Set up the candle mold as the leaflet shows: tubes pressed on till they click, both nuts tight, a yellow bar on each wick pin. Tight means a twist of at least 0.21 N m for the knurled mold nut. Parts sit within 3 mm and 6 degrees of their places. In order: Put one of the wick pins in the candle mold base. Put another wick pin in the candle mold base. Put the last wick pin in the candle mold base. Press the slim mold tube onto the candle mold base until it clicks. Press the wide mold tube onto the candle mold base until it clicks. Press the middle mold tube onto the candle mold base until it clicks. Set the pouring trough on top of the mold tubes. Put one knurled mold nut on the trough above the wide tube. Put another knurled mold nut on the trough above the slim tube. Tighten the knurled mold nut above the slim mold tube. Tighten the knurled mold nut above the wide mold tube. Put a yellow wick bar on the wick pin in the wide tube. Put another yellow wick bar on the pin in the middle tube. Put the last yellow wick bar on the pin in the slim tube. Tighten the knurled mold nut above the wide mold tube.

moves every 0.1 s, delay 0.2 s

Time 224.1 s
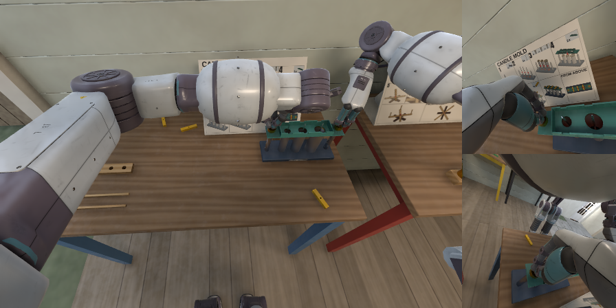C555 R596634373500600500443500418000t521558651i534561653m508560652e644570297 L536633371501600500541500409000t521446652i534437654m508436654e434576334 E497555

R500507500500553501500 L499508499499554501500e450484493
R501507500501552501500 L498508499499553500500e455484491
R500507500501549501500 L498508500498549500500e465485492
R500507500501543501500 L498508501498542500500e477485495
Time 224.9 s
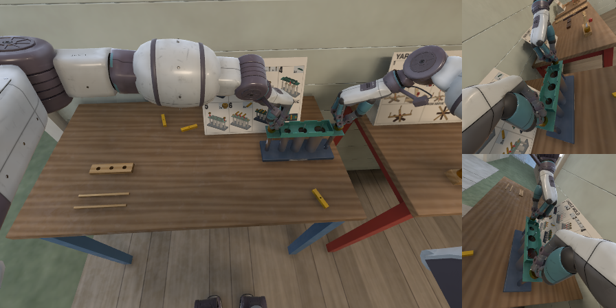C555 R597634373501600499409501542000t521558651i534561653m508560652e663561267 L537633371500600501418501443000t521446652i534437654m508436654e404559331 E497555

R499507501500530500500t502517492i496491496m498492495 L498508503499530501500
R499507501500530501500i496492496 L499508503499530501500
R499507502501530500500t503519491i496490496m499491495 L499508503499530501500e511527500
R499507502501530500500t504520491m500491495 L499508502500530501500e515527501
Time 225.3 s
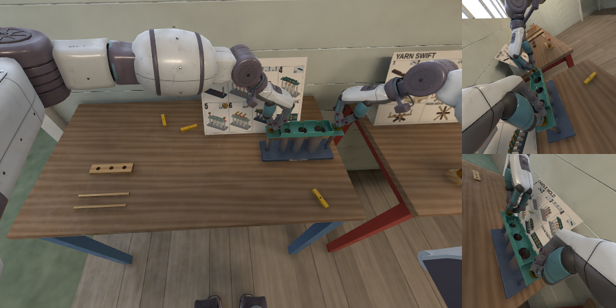C555 R596634373501600499436501577000t521557651i534561653m508560652e667556259 L536632371501600501401501484000t521446652i534437654m508436654e405555332 E497555

R499507503501530500500i497490496e500508497 L499508502500531501500e520520503
R499507503500532500500 L499508503500533501500e527514505
R500507503500534500500 L499508503499534501500e532511506
R500507503501536499500 L499508502499536502500e537507508
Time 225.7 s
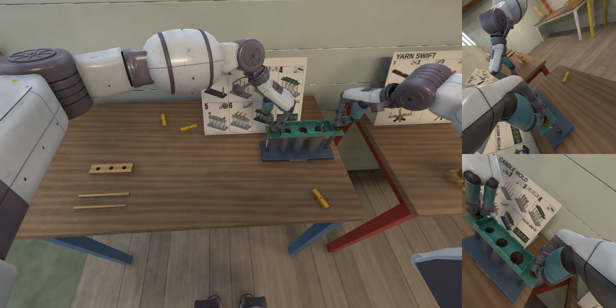C555 R596633372500600499475501597000t521557651i534560653m507560652e668556256 L537632371501600501404501529000t521446652i534436654m508436654e411564332 E497555

R500507503500542499500 L499508502500543502500e546503509
R500507503500549499500 L499508502500549502500e555499509
R500507503500553499500 L500509502500552502500e560494508
R501507503499550498500 L500508502500550502500e556492505
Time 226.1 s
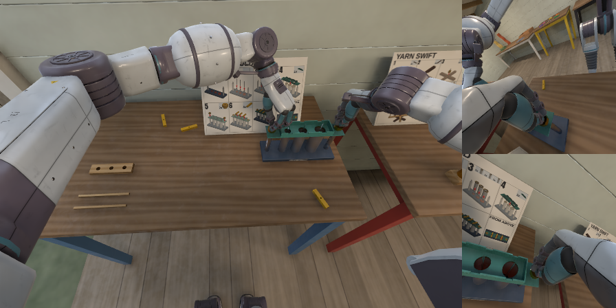C555 R596633372499600500533501595000t521558650i534560653m507560652e666562260 L537632370502600501436501577000t521446652i534436654m508436654e426567336 E497555

R500507503499532498500 L499508503500532502500e537495502
L498508503500512502500
L498508503
hold
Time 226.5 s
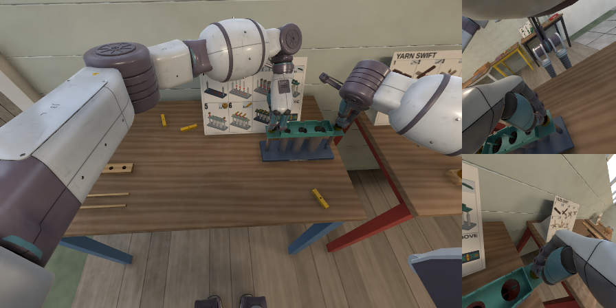C555 R596634373499600501579500562000t521558650i534560653m507560652e657573274 L537633370502600499487501599000t521446652i534436654m508436654e446564338 E497555

R501506502 L498507503
R501500502 L498501503
R501494502499497500500 L498496503500497500500
R501494502499480500500 L499495502500480500500
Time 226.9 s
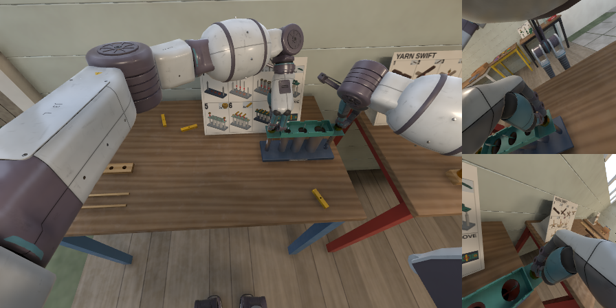C555 R596633373500600501579500562000t521558650i534560653m507560652e657574275 L537633370501600500488501599000t521446652i534436654m508436654e447564338 E497555

R500497500499462500500 L500496500501462500500e460503497
R499500497500454500500 L499500497500454500500e449505494
R500500497501452501500 L499501497500453499500
R501501499500455502500 L499502499500456498500e449504490
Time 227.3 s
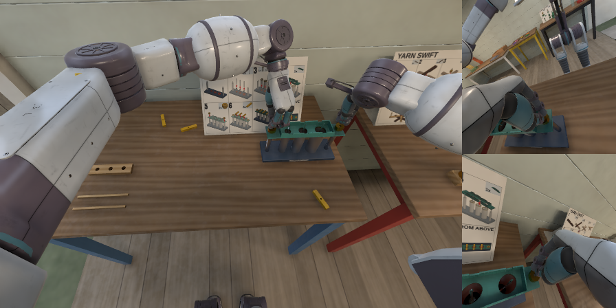C555 R596632372501600499550501586000t521559650i535562654m507560652e661568268 L536630370499600501452499588000t521446652i534436654m508436654e438564336 E497555

R501503500500459502500 L500503500500459497500
R501502501500463502500 L501502501500463497500e462494491
R501502500500467502500 L500503499499467498500
R501501500500469502500 L500501499500469498500
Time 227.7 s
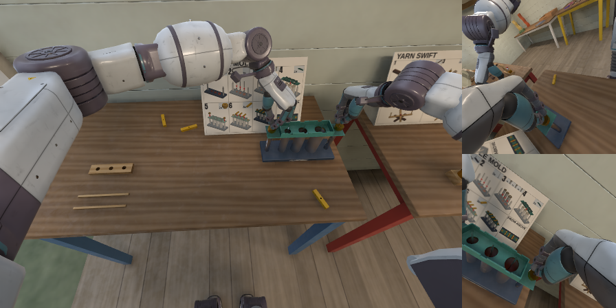C555 R596631372502600499488501599000t521559650i535562654m507560652e667558256 L536630370499600501409499541000t521446652i534436654m508436654e418564333 E497555

R501502499500470502500 L500502499500470499500e480476497
R500502500500471502500 L500501499500471499500
R500501501499471501500 L500501500501471499500
R500503501499470501500 L500504499500471499500e489503496
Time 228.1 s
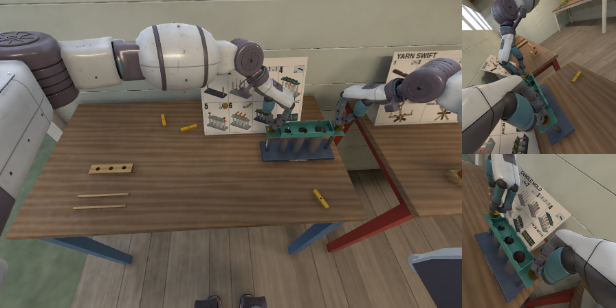C555 R596631372501600500445500584000t521559650i535562654m507560652e668556255 L536630371499600500400499496000t521446652i534436654m508436654e407557332 E497555

R500502501499469501500 L500502499500470499500e490531493
R499502500499468500500 L500502499501468500500e494552490
R499501500499466500500 L500501501501466500500e501548491
R499500500499463500500 L500501501501462500500
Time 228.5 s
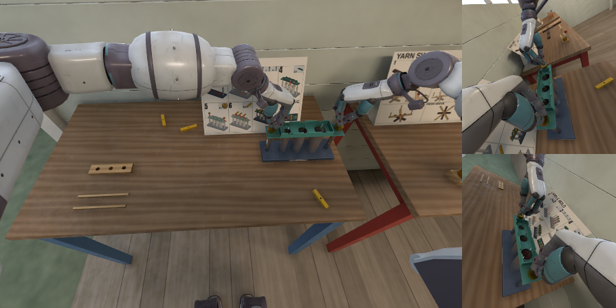C555 R596632372501600500414500551000t521559650i535562654m507560652e665559259 L536631370500600499412500453000t521446652i534436654m508436654e403557330 E497555

R500501500498459500500 L501501500501459501500
R500502501498456500500e477517542 L501502500501456501500
R500503501498455500500 L501502500501455501500
R499507501498468499500 L501508500501468502500
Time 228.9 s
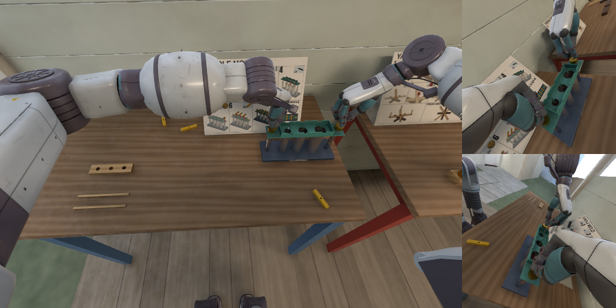C555 R596631372501600501400501505000t521559650i535562654m507560652e660567271 L536631370501600499444499417000t521446652i534436654m508436654e406572328 E497555

R498515500498488499500 L501516499501488502500
R499512499499513499500 L500513499501513502500e491498499
R500510499499535499500 L500510498500535501500e473488497
R500509500499544500500i496490495 L500510498499545501500e469485496
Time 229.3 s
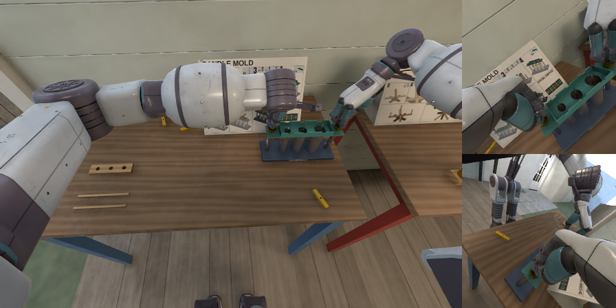C555 R596634373500600500407500464000t521559650i535561654m507560652e653572283 L536633371501600500483500401000t521446652i534437654m508436654e416579329 E497555

R500509501500545500500 L500510498499546501500e474484497
R499509501501542500500 L500510499499543501500e482484499
R499509501501537501500 L500510499498538500500e490486501
R499509502501534501500 L500510499498535500500
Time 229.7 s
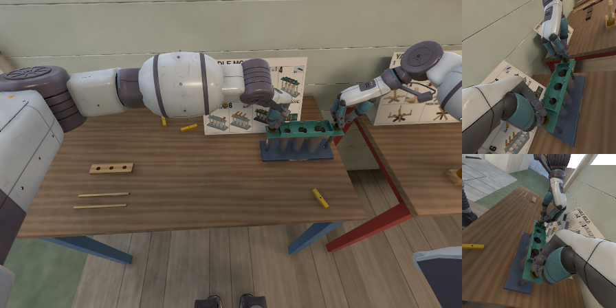C555 R597634373502600499402502518000t521558650i534560653m507560652e661566270 L536633372500600501434501425000t521446652i534436654m508436654e405571329 E497555

R498509502501533501500 L499510500498533501500
R498509502502532501500 L499510501498532501500
R498509503502531501500 L499510501499531501500
R498508503501530500500 L498510500499531501500
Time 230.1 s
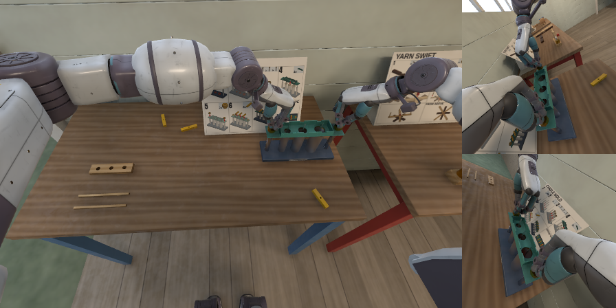C555 R597634373501600499428502569000t521558650i534559652m507560652e666560260 L537632371501600501404501473000t521446652i534436654m508436654e403565330 E497555

R498508503500530500500 L498510500499531501500e519506505
R498508504501531500500t504517492i497490497 L498510501499531502500e523504506
R498508505501532500500t503512495i497493498m500493497 L499510502499532502500e528508506
R498509504500534500500t503511495i497495498m501495497 L498510501499535502500e533509507
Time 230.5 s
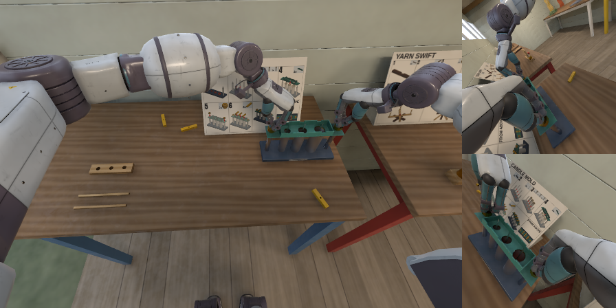C555 R597634372500600499459501591000t521558650i534559652m507560652e667557256 L537632371502600501401502512000t521446652i534437654m508436654e408567331 E497555

R498509503500537499500t503510496i498498498m501496498 L498510501499537502500e537506508
R499509503500541499500t503513495i498496498m500495497 L498510502499541502500e544502509
R500509504500545499500t503515494i497494497m499493496 L498511502500546502500e552498509
R500509504500548499500t503516493i497493497 L499511503500548502500e556494508
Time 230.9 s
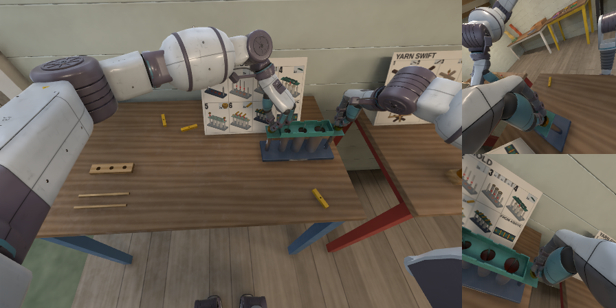C555 R596634373499600499508501600000t521557650i533560653m508560653e666560258 L537633371502600501419501558000t521446652i534437654m508436654e421569334 E497555

R501509505500549499500t504517493 L499510504500548503500e556492506
R501509503499535498500t504517492i497492496m500492495 L499510503500535503500e540495503
R501508503498515498500t504518492i497491496 L498510504500516502500e518498501
R501508503498504498500m500491495
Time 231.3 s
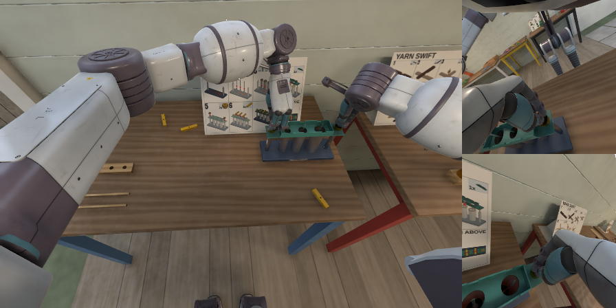C555 R596634373498600501570501572000t520558650i533560653m507560653e659572271 L537633370503600500474501597000t521446652i534436654m508436654e442567338 E497555

Rt504519491
L498510504
R502503502t504512494i498495497m500496496 L498505504t501497498i499501499m500500499
R502496502499500500500t502494500i500508501m501510501 L498497505501499501500t501509501i500490502m501489501
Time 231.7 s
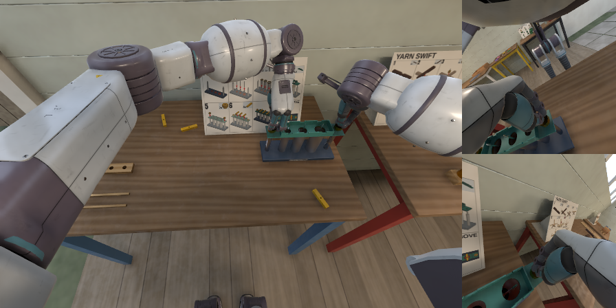C555 R596634373500600500578500562000t520558650i533560653m507560653e657575275 L537633370501600499487501599000t521446652i534436654m508436654e447565338 E497555

R501493502500495500500t502481503i501519502m501518502 L498495504501484500500t501519502i503478503m501481502
R499494500500488500500t500471505m502523503 L499496501501463500500t500521502i501478502m500485501e460504496
R498499497500484500500t499475504i500515500m501517502 L498500498500450499500t499516501i499488499m500488500e446508493
R499501498500484500500t499487501i500509499m501509500 L498500497500447498500
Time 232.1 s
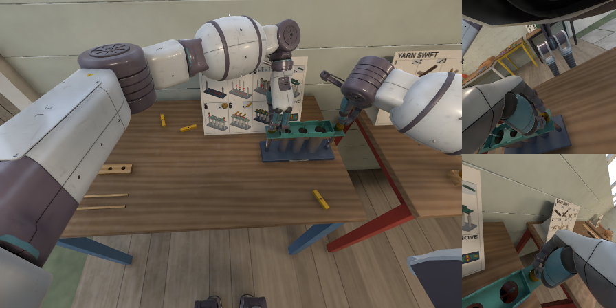C555 R595631372500600500575500566004t522549651i534574655m508573654e656574272 L536631370500600501470499595016t522458653i535421656m509422655e443565336 E497555

R500503499500485500500m500503500 L499502498499449498500e442504488
R501504500500485500500 L500503499499451498500t500501500
R502503500500487501500 L501502500500456498500e458478493
R501502500500489501500 L501502498500464497500e470462497
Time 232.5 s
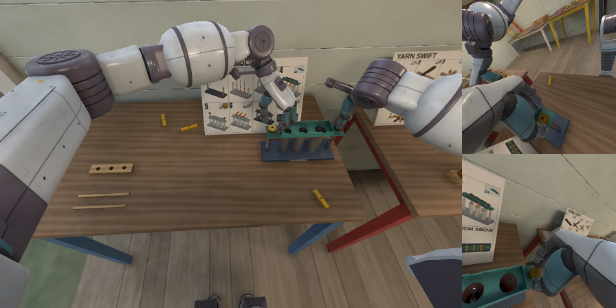C555 R596631372501600500559500580034t521531653i534585654m509586654e661570268 L536630371499600501417498556035t521469654i533414655m509414654e421566334 E497555

R501501499500490501500 L500501498500469497500e481454499
R500503499499491500500 L499503498500471498500e491453501
R500503499500492500500 L500503499500473499500
R501502500500493501500 L500503499500475499500e504459501
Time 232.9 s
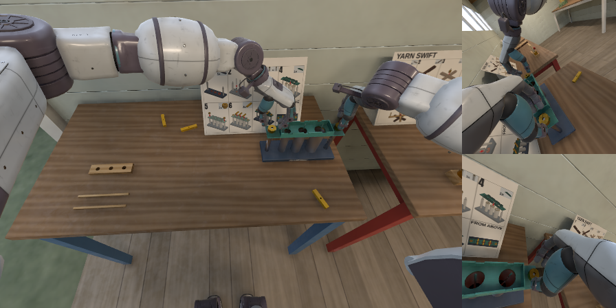C555 R596631372500600500543500590035t521530653i534586654m509586655e663566264 L536630371500600500400500496035t521470653i533414655m509414654e408551333 E497555

R501501500500493501500 L500502499500477500500
R500501500500493500500 L500500499500477500500
R500503499500493500500 L500503498500476500500
R500502500500492500500 L500503499501473500500
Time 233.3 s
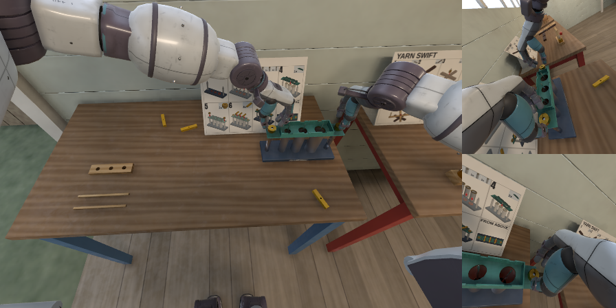C555 R596631372500600500532500595035t521530653i534586654m509586655e664564261 L536630371500600500408500460035t521470653i533414655m509414654e408534333 E497555

R500500500500491500500 L500501500501469500500e503517502
R500501500500490501500 L501502500501467500500
R501501500500488501500 L501501500501461501500e517518506
R501501500500486500500 L501502500500454501500e529517508
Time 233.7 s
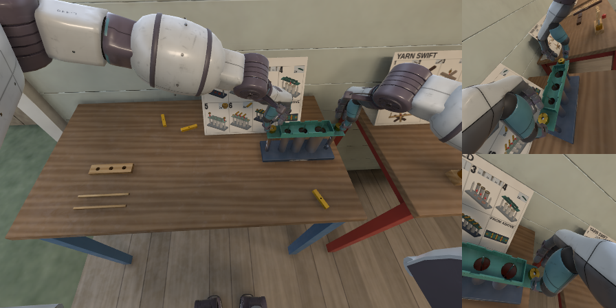C555 R596631372501600500520500598035t521530653i534586654m509586655e666562259 L536631370500600499433500426035t521470653i533414655m509414654e409537333 E497555

R501501500500485500500 L502501500501449501500
R501501500500484501500 L502502499501447502500e549517510
R501502500499484501500 L501503499500447502500e554517509
R501501500500484501500 L502501500500447502500
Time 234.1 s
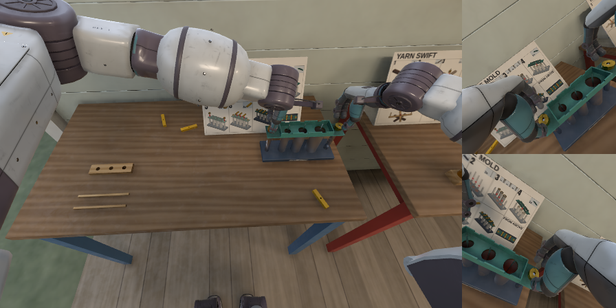C555 R596631372501600500499500600035t521530653i534586654m509586655e667559256 L536631370502600499496499400035t521470653i533414655m509414654e419545336 E497555

R500503500500489501500 L501504499500462503500
R500506500500495500500 L501508498500484503500e522509501
R499511500 L499512499
R499515499 L499515499
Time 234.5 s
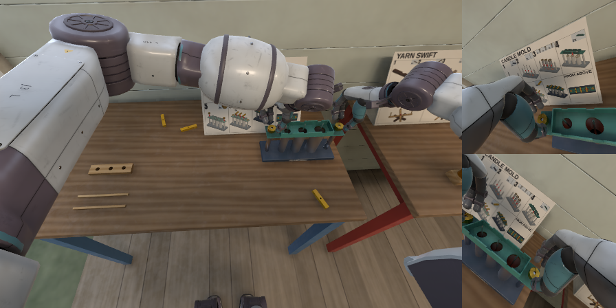C555 R596632372500600500480500598035t521530653i534586654m509586655e667557254 L536631370502600500554499416035t521470653i533414655m509414654e437553338 E497555

R500513499 L499513499
hold
hold
hold
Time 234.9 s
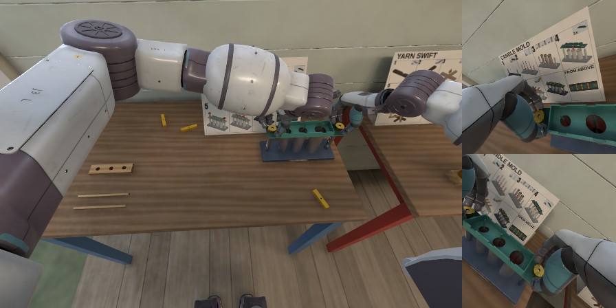C555 R596637372500600500479500598035t521530653i534586654m509586655e667559254 L536636370500600500556500417035t521470653i533414655m509414654e440556338 E497555

hold
L500501500
hold
L500502500
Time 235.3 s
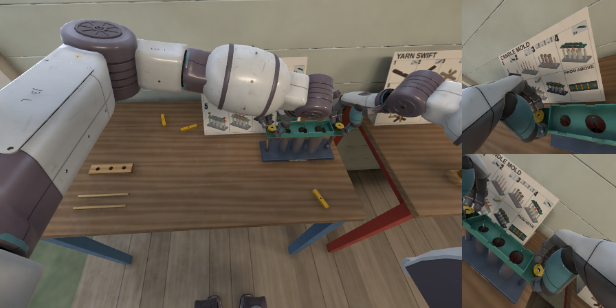C555 R596637372500600500479500598035t521530653i534586654m509586655e667559255 L536636370500600500556500417035t521470653i533414655m509414654e440556338 E497555

L500501500
hold
hold
hold
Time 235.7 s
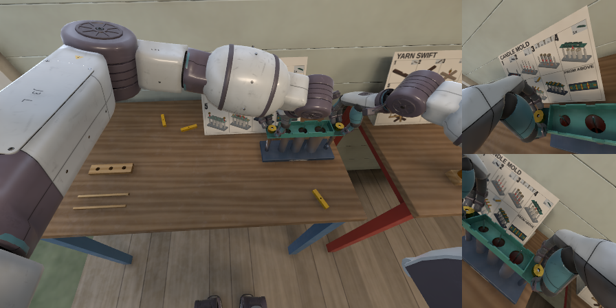C555 R596637372500600500479500598035t521530653i534586654m509586655e667559254 L536637370500600500556500417035t521470653i533414655m509414654e440556338 E497555

R500501500t500504500i500499500m500497500 L500501500t500496500i500503500m500502500
Rt500507500i500496500m500495500 L500502500t500494500i500506500m500505500
R500501501m500495500 Lt500494500m500505500
Rt500505500i500496501m500495500 Lt500495500i500506500m500505500
Rt500499500i500496501m500495500 Lt500500499i500506500m500505500
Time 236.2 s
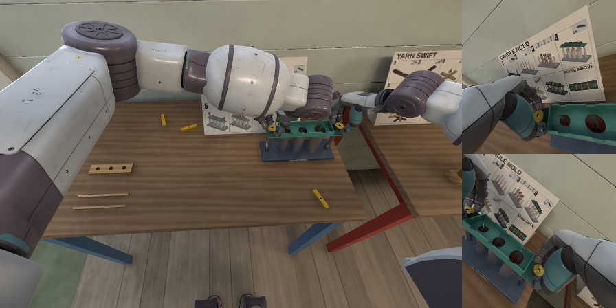C555 R596637372500600500479500598030t521534653i534585654m509583655e667559254 L536637370500600500556500417029t521467653i533417655m509416655e440556338 E497555

Ri499495500m500495500 Li500501500m500505500
Ri499493500m500494500 Lt501492498i500504499m500502499
R500501500500502500500t500502499i500498499m500499499 L501500500500501500500t502480495i499508497m500506497
R500501499500511500500t501514497i499495498m500496498 L501500500500510500500t502476493i499510496m499507496
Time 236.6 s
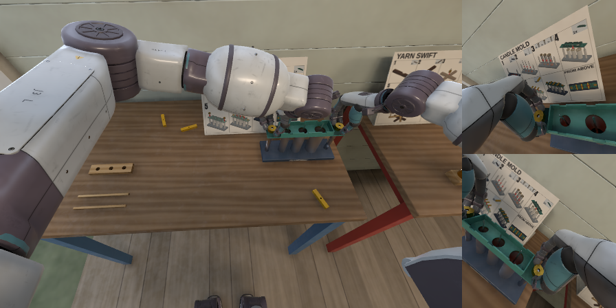C555 R596637372500600500479500598024t521533654i534579655m509577655e667559255 L536637370500600500556500417024t521466653i533421655m509422655e440556338 E497555

R500501499500520500500t502525493i499491496m499492495 L500500500500520500500t502478494e483488500
R499500500500524500500t504531490i498486495m499487494 L499499501500524500500t502476493i498511497m500509496
R499500501500525500500t504526492i498487496m499488495 L499499501500525499500t501474492i498512497m500510496
R500500501500525499500t506521494i498490497m500489496 L499499501500526499500t500472490i498515495m500511495e475488498
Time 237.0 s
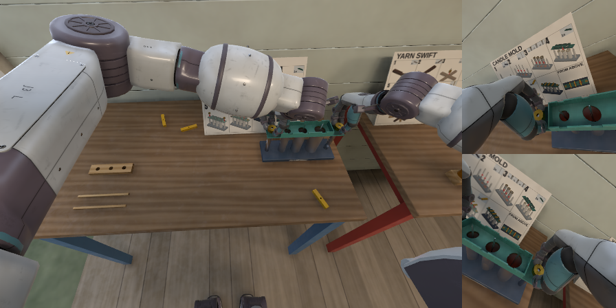C555 R596637372500600500499500600020t519537653i534577654m509576654e666560256 L536637370499600500539500408020t523462653i534422654m508422654e436554338 E497555

R500500501500525499500t508524493i498490497m500488495 L500500501500526499500
R500500500500525499500t509527491i497488496m499486494 L500500502500526499500t498472490
R500500500499525499500t510528490m499485493 L500499501500526499500t496472490e476490496
R500500501499526499500 L501499501500526499500
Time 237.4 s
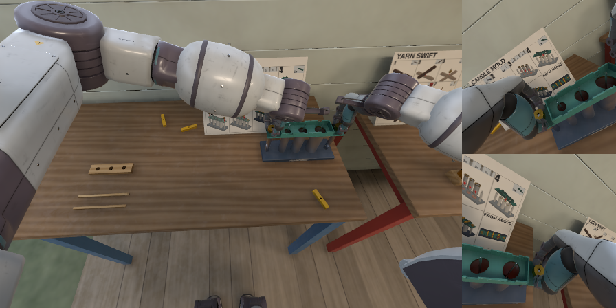C555 R596637372499600500535500594019t516537653i534575654m509577654e664566260 L536637370499600500503500400018t527462653i534422655m508424653e427549337 E497555

R500500501500524499500e488515521 L501499501500524499500
R500500500500515499500t512528491 L500499501500515499500t493473490m500508497
R500500500499506499500
Rt516528491m498483493 L502500500500503500500t489472489i498515495
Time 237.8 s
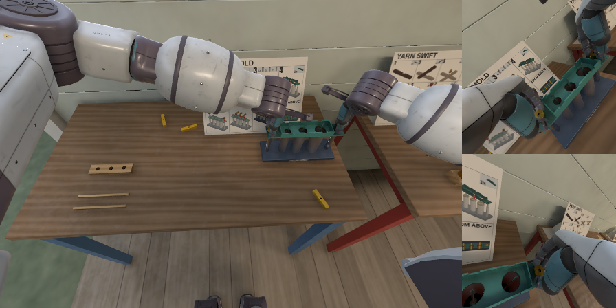C555 R596637372500600501565500576018t514538652i534575654m510578655e660573267 L536637370500600500470500405017t530462653i534421655m508426652e418546336 E497555

hold
Lt488472489m501506497
Rt513521494i498491497m500488495 Lt492480494i499512497m501505498
R501500500t504507499i499497499m500496499 Lt496493498i500504499m500502499
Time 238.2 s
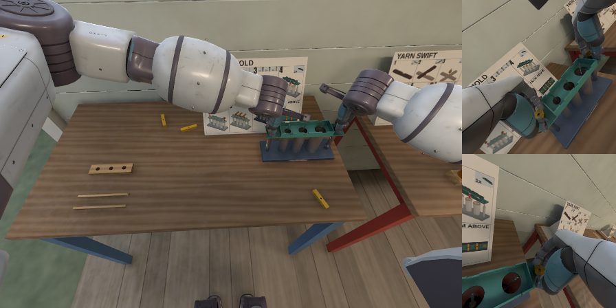C555 R596637372500600500566500575018t514538652i534575654m508577654e659574269 L536637370500600500468501405017t529461653i533421655m508426653e416546335 E497555

Rt499500500i500501500m500501500 Lt500501500i500500499m499500500
Rt500499500 Li500499500
Ri500501500m500501500 Lt499500500i500499500m500499500
Rt501500500i500501500m500501500 Lt499500500i500498500m500498500
Rt501498500i499503500m500503500 L502500500t499502500i500496500m500496500
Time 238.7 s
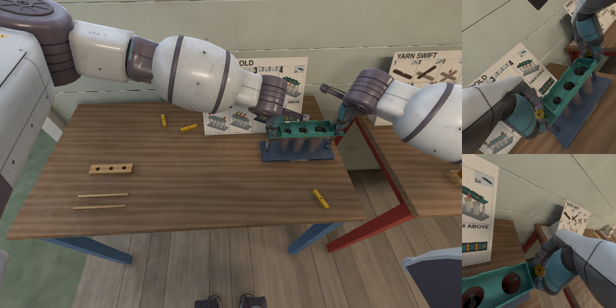C555 R596637372500600500566500575022t513536652i535577654m508578655e659574269 L536637370500600500467501406020t531464653i533420655m507425653e416545335 E497555

Rt504494500i499507500m500507500 Lt496506500i501492500m501491500
Rt506493501i499509500 Lt492507500i502491500m501489501
Rt506496501i500506500m501504500 Lt493504500i502490500m501494501
Rt505498501 Li503490501
Rt506498501 Lt498500500
